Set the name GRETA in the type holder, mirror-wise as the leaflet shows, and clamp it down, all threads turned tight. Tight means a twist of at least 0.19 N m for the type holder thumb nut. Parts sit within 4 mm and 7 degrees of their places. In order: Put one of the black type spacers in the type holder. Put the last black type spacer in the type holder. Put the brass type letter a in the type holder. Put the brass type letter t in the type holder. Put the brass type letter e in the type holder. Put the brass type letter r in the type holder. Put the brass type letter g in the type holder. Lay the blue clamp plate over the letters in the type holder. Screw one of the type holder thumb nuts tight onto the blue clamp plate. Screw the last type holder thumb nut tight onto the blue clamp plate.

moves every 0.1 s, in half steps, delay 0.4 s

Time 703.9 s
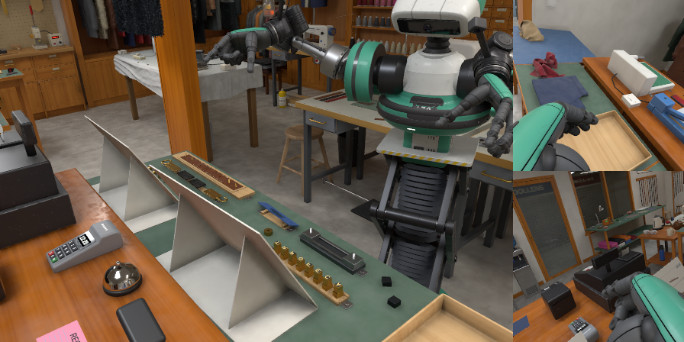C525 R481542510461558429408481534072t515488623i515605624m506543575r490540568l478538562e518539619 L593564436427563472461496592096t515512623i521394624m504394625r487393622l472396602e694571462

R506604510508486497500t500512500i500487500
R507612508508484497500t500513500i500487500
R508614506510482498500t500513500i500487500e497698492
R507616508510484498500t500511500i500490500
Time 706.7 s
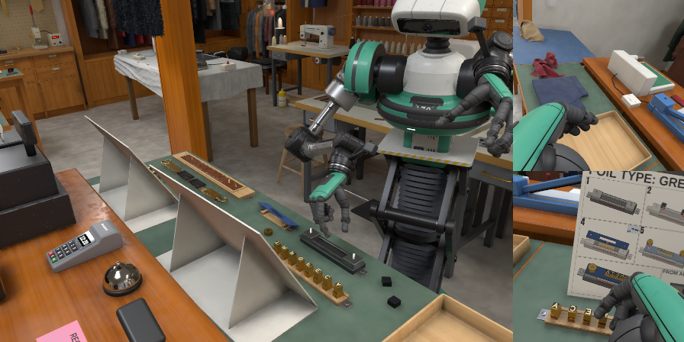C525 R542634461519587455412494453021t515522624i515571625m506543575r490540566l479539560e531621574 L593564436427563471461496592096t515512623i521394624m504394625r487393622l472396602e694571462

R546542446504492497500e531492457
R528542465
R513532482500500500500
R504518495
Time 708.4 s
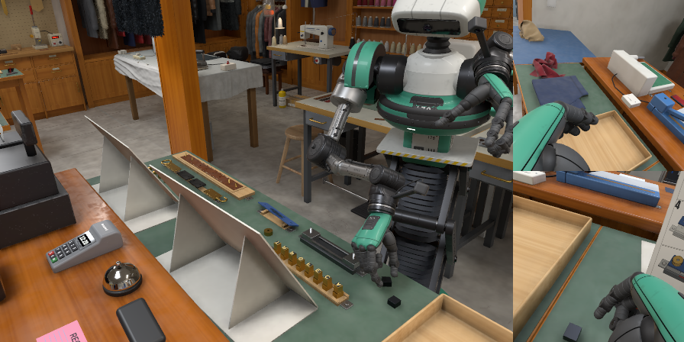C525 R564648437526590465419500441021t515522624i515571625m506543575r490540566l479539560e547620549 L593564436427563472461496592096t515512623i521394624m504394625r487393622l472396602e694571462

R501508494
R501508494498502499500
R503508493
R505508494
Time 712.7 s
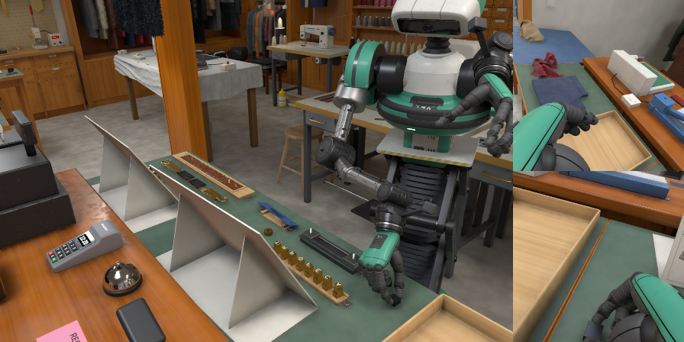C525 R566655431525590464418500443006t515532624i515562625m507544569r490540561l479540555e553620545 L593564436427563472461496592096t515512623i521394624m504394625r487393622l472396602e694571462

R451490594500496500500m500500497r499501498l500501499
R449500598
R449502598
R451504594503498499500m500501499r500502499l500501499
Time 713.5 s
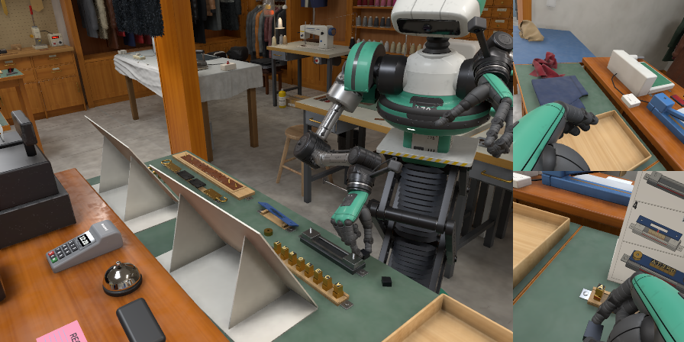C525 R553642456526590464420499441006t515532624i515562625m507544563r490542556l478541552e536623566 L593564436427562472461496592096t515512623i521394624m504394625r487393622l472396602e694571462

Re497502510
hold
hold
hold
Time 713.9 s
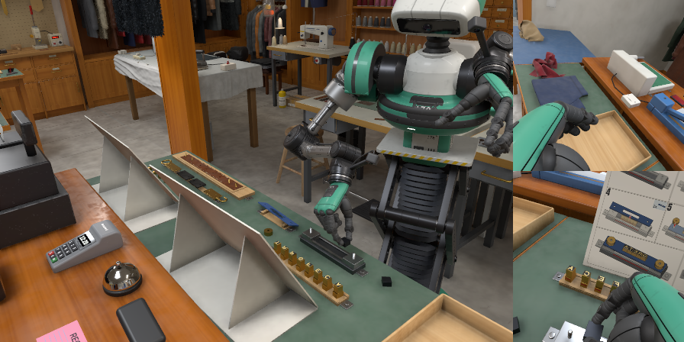C525 R546645470527590465421500439006t515532624i515562625m507545562r490543555l478542551e530622581 L593564437427562472461496592096t515512623i521394624m504394625r487393622l472396602e694571462

hold
R502506501
R503510499500502500500
R503512499
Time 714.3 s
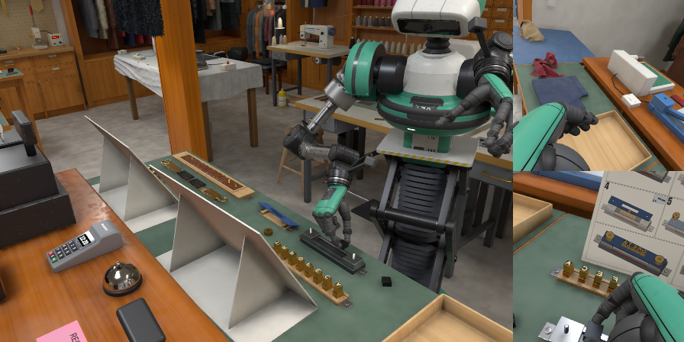C525 R546646470527590465421500439006t515532624i515562625m507545562r490543555l478542551e530623582 L593564436427563472461496592096t515512623i521394624m504394625r487393622l472396602e694571462

R502510501500502500500
R502510501500502500500
R502510501
R501510498
R500512500
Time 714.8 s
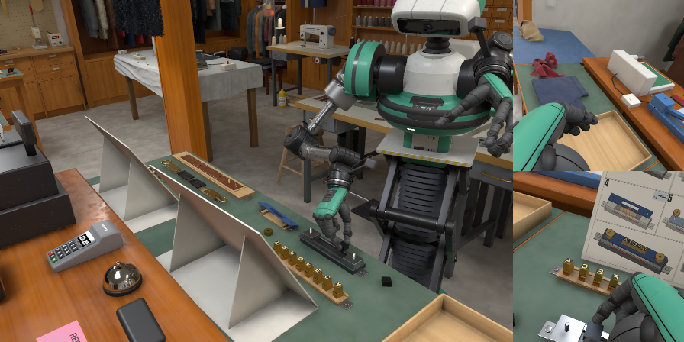C525 R546648470527590465420500440006t515532624i515562625m507545562r490543555l478542551e531623583 L593564436427563472461496592096t515512623i521394624m504394625r487393622l472396602e694571462

R500512500
R502512501
R502510501
R500510500
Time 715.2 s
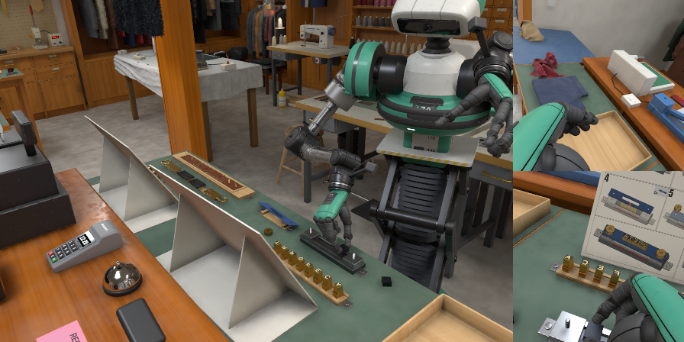C525 R546650470526590465420500441006t515532624i515562625m507545562r490543555l478542551e531624583 L593564436427563472461496592096t515512623i521394624m504394625r487393622l472396602e694571462

R500510500
R500498500
R500498500
hold
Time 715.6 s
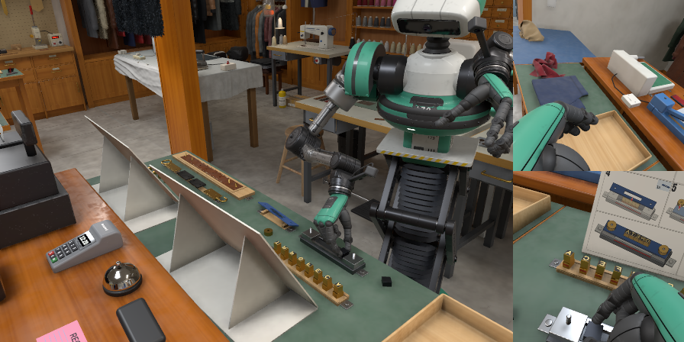C525 R547653470526590465420500441006t515532624i515562625m507545562r490543555l478542551e532624583 L593564436427563472461496592096t515512623i521394624m504394625r487393622l472396602e694571462

hold
hold
hold
R501500498
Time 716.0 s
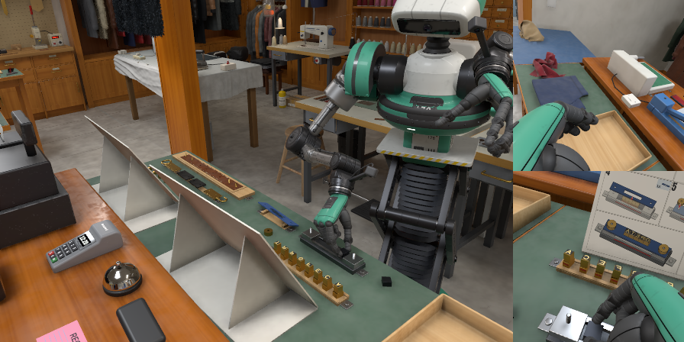C525 R547653470526590465420500441006t515532624i515562626m507545562r490543555l478542551e532625583 L593564437427562472461496592096t515512623i521394624m504394625r487393622l472396602e694571462

R502498496
R502498496
R502498496
hold
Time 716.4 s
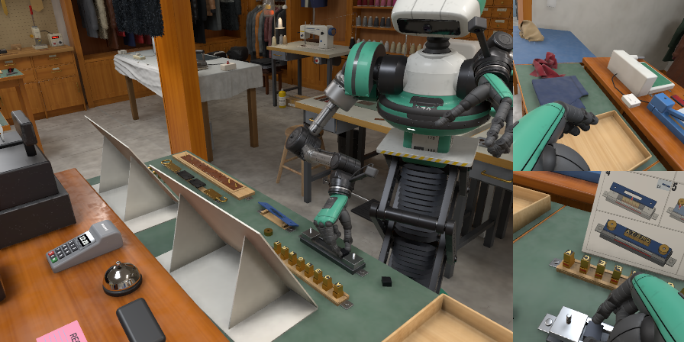C525 R547653470526590465420500441006t515532624i515562626m507545562r490543555l478542551e532625583 L593564436427562472461496592096t515512623i521394624m504394625r487393622l472396602e694571462

hold
Rt502513496
hold
hold
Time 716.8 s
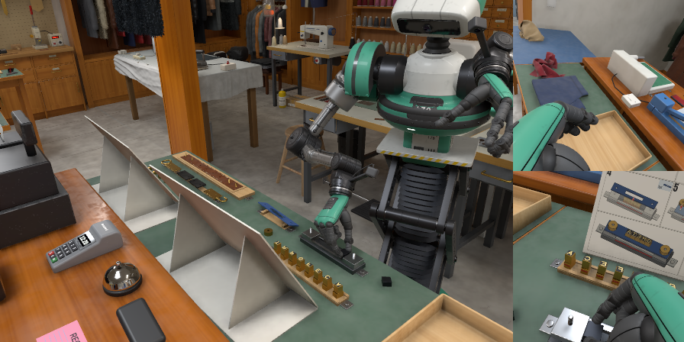C525 R547653470526590465420500441006t515532624i515562626m507545562r490543555l478542551e532625583 L593564436427563472461496592096t515512623i521394624m504394625r487393622l472396602e694571462

R503500499500502500500t501506498i501493498
Rt499500500i500500501
Rt500499500i500501500
Rt500499500i500501500
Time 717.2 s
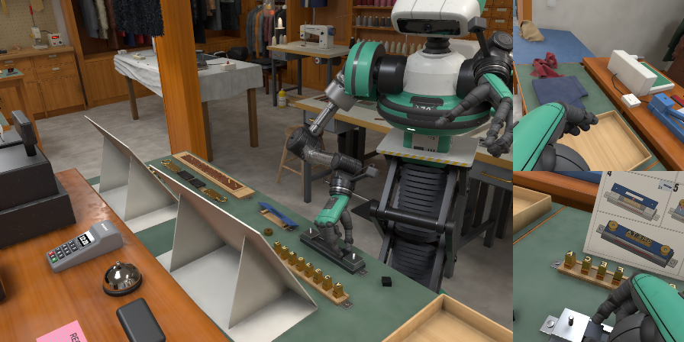C525 R547653470526590465420500441006t515532624i515562626m507545562r490543555l478542551e532625583 L593564436427563472461496592096t515512623i521394624m504394625r487393622l472396602e694571462

Rt501498500i500502499
Rt501497500i500502500
Rt500492500i500508500m500499504r500498504l500499503
R500498500500498500500i500507500
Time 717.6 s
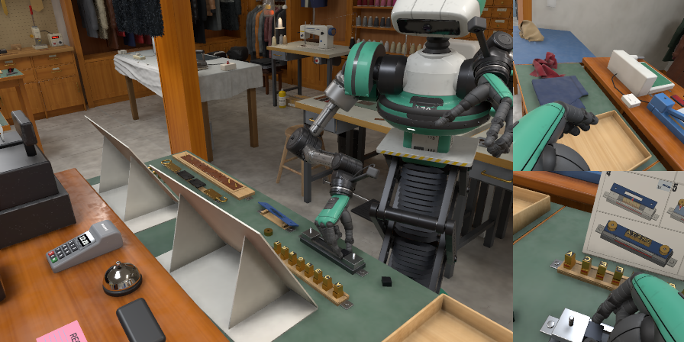C525 R547653469526590465419500441008t514531624i515563626m507545562r490543555l478542551e533625582 L593564436427563472461496592096t515512623i521394624m504394625r487393622l472396602e694571462

R500486500500494500500t500495500m500499509r500498507l501498506
R500474500500488500500r500500504l500499503
R501466494499478502500m499500506r500500504l500500503
R503466488500468500500m499500503r500500502l500500502
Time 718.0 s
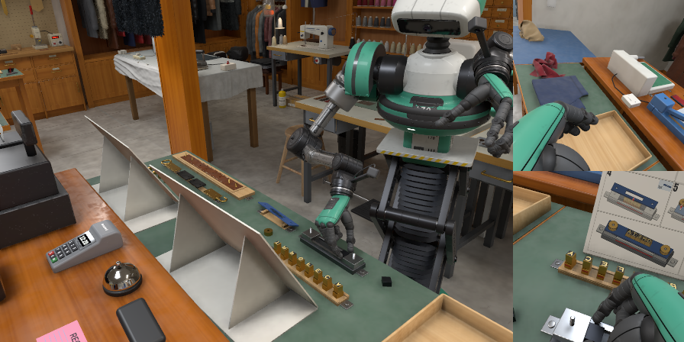C525 R547653469526590465419500441014t515527624i515567626m507545563r490543556l478542551e533625582 L593564436427562472461496592096t515512623i521394624m504394625r487393622l472396602e694571462

R508470479500460500500r500500502
R511476472500458500500m500500501r500500502
R519486465498458499500l501500501
R524492458498458499500r500499501
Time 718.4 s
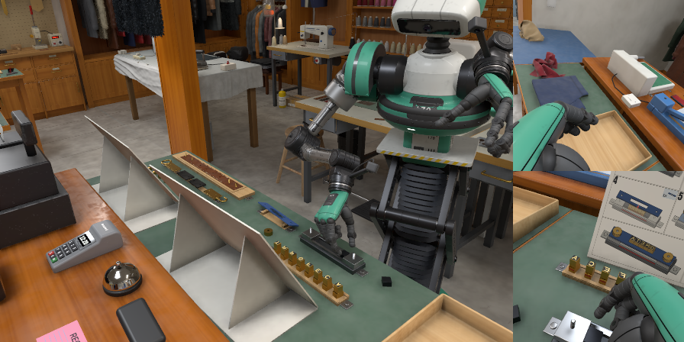C525 R547649469529590467424500435021t515522624i515572626m507543572r490541563l478540557e530623582 L593564436427562472461496592096t515512623i521394624m504394625r487393622l472396602e694571462

R525496457500458500500r500499501
R523496456500458500500l500499501
R524500458500458500500
R526506464498460499500
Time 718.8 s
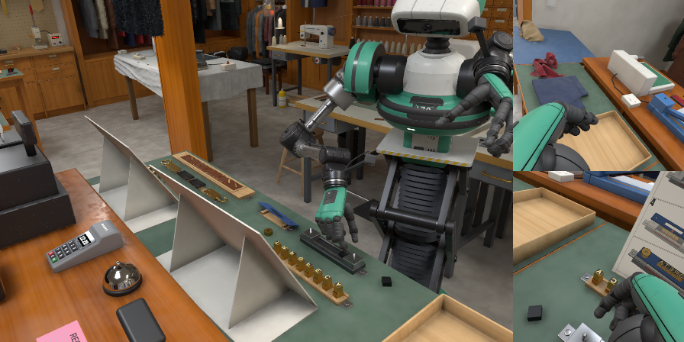C525 R550644464537590476445500416021t515522624i515572626m506543574r490541565l478540558e527619577 L593564436427563472461496592096t515512623i521394624m504394625r487393622l472396602e694571462

R529518467499468502500
R529528472499476502500
R530536479
R526538488
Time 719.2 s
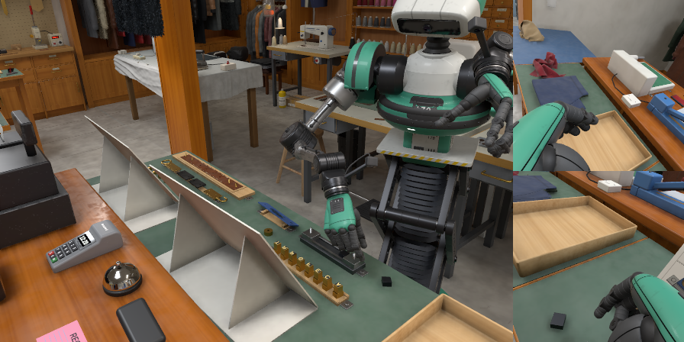C525 R555644456542590488472500404021t515522624i515572626m506543574r490540566l479539560e527615567 L593564436427563471461496592096t515512623i521394624m504394625r487393622l472396602e694571462

R518526495500500500500
hold
R500500500
hold
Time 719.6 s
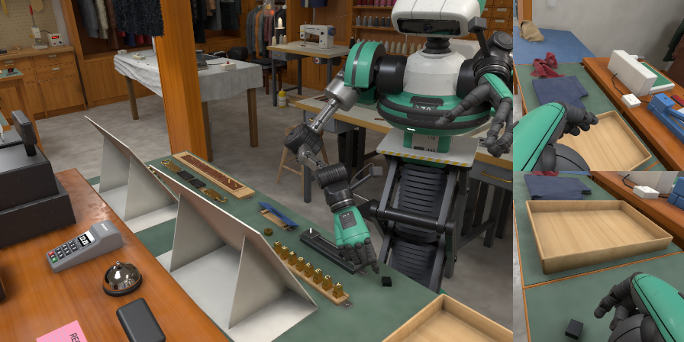C525 R561649450543590495490500401021t515522624i515572626m506543574r490540566l478539560e530615560 L593564436427563472461496592096t515512623i521394624m504394625r487393622l472396602e694571462

hold
R501500498
R502502496
R505504494
R505506494
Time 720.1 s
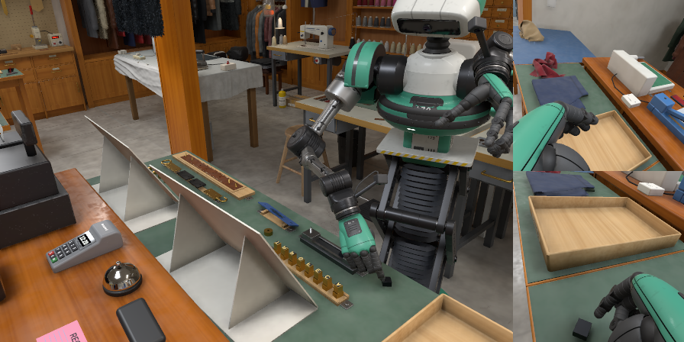C525 R563652450543590495490500401021t515522624i515572626m506543574r490540566l478539560e532616559 L593564436427563472461496592096t515512623i521394624m504394625r487393622l472396602e694571462

R505506494500502500500
R505508494
R507508495
R506508496
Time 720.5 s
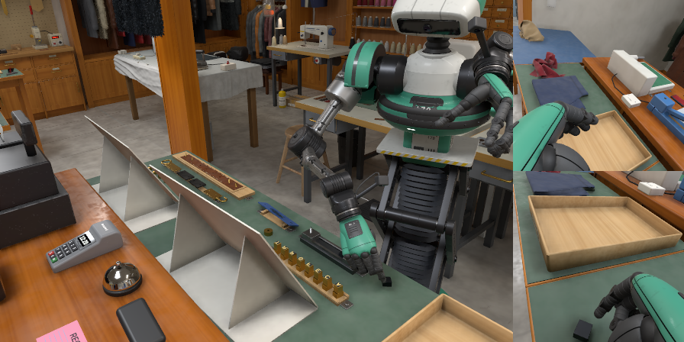C525 R564653449543590495490500401021t515522624i515572626m506543574r490540566l478539560e533616558 L593564436427563472461496592096t515512623i521394624m504394625r487393622l472396602e694571462

R505508498
R504510500
R504510500
R504510500
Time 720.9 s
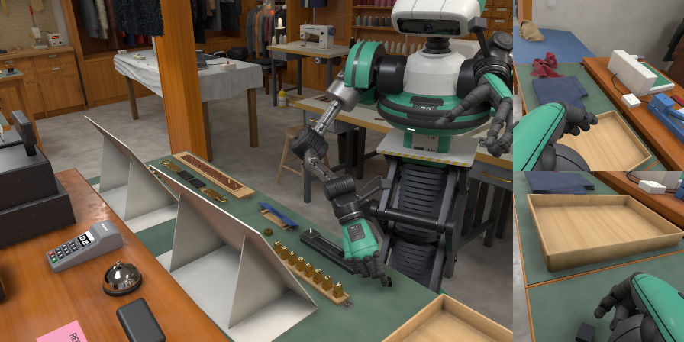C525 R565654448543590495489500401021t515522624i515572626m506543574r490540566l478539560e534617557 L593564436427563472461496592096t515512623i521394624m504394625r487393622l472396602e694571462

R505510498
R504510500
R504510500
R506510501
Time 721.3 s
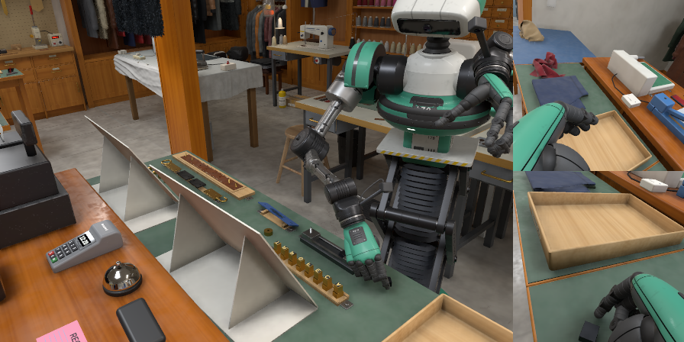C525 R566656447544590495489500401021t515522624i515572626m506543574r490540566l478539560e535617557 L593564436427563472461496592096t515512623i521394624m504394625r487393622l472396602e694571462

R500500500
hold
hold
hold
